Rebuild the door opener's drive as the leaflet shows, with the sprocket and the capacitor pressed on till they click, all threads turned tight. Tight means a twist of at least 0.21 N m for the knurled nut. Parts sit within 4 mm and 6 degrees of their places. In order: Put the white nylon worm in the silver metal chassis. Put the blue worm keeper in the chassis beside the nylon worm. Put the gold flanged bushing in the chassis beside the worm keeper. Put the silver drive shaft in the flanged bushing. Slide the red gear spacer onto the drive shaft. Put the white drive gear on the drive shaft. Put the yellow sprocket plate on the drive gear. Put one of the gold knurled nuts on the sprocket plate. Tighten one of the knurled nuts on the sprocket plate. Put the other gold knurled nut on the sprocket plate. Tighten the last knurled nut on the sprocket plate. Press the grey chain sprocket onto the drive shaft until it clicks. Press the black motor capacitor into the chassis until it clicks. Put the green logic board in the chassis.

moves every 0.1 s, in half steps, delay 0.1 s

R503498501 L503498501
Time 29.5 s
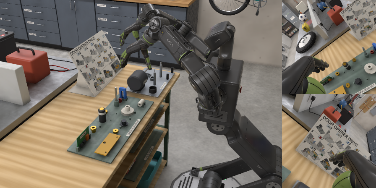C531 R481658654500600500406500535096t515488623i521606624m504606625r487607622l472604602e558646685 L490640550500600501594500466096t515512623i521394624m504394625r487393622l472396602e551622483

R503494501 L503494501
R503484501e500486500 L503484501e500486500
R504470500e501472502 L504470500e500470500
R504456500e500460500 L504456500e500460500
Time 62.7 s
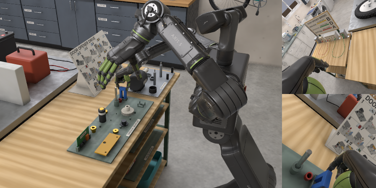C531 R470709626501600500408501540021t515522624i516571625m507544566r490540558l479540553e561643649 L480605453500600500595500530096t515512623i521394624m504394625r487393622l472396602e549597413

R507418509
R516406524t503528491m500501498r499501499l500501499e525458508
R527402544e541458513
R538410566e555466516
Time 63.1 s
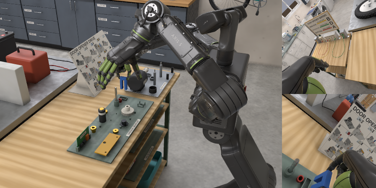C531 R472693630501600500408501540021t515522624i516570625m507545563r490541557l478541551e564638650 L480605453500600500595500530096t515512623i521394624m504394625r487393622l472396602e549597413

R545428582r500501499
R550446592
R553462599
R556474602503500499500
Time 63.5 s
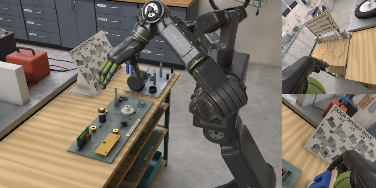C531 R482679647501600499408501540021t515522624i516570625m507545563r490542556l478541551e577633654 L480605453500600500595500530096t515512623i521394624m504394625r487393622l472396602e549597413

R558482603
R556490605
R556502602e546510504
R554512601t504528491r500501499e538506502
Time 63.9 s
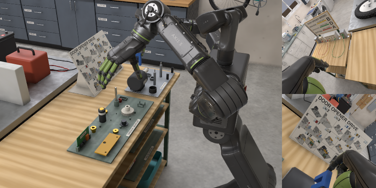C531 R493677670502600500408501540021t515522624i516570625m507545563r490542556l478541551e589636656 L480605453500600500595500530096t515512623i521394624m504394625r487393622l472396602e549597413

R554520601
R548532591
R541544575
R528548551
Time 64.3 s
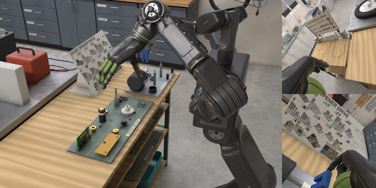C531 R504683690502600499408502539021t516522624i516570625m507545563r490543556l478541551e596638657 L480605453500600500595500530096t515512623i521394624m504394625r487393622l472396602e549597413

R514544527502500501500
R506530510
R502512501
hold
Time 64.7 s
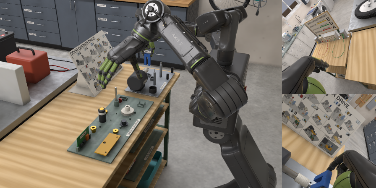C531 R507691696501600500408502539021t516522624i516570625m507545563r490543556l478541551e597642657 L480605453500600500595500530096t515512623i521394624m504394625r487393622l472396602e549597413

hold
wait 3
R500496496
hold
hold
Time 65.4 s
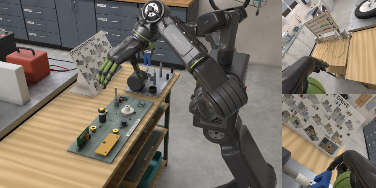C531 R507691696501600500408501539021t516522624i516570625m507545563r490543556l478541551e597642657 L480605453500600500595500530096t515512623i521394624m504394625r487393622l472396602e549597413

hold
R500510500
R499524502
R499534502501502498500
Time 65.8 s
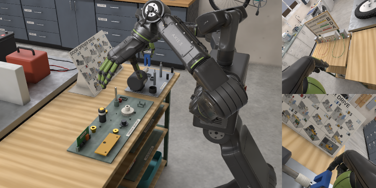C531 R507693696501600500408501539021t516522624i516570625m507545563r490543556l478541551e597642657 L480605453500600500595500530096t515512623i521394624m504394625r487393622l472396602e549597413

R499536502
R500534500500500500500
R501534498
R501530498
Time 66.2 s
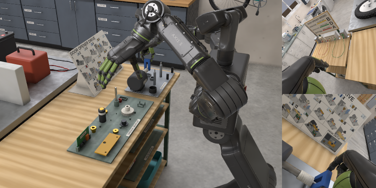C531 R507701696502600500408502540021t516522624i516570625m507545563r490543556l478541551e596644657 L480605453500600500595500530096t515512623i521394624m504394625r487393622l472396602e549597413

R501524498
R501514498
hold
hold
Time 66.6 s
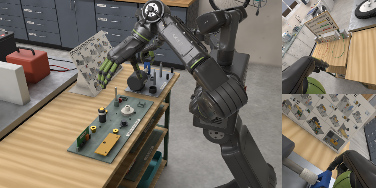C531 R507706696502600500408502540021t516522624i516570625m507545563r490543556l478541551e596646657 L480605453500600500595500530096t515512623i521394624m504394625r487393622l472396602e549597413

hold
R502498497
hold
R502500497
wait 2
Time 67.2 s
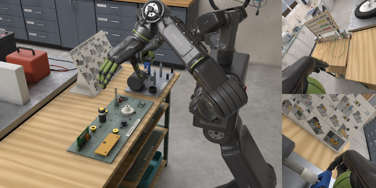C531 R507706696502600500408502540021t516522624i516570625m507545563r490543556l478541551e596646657 L480605453500600500595500530096t515512623i521394624m504394625r487393622l472396602e549597413

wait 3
R501500498e499494502
R501504498
R500506500
R500508500
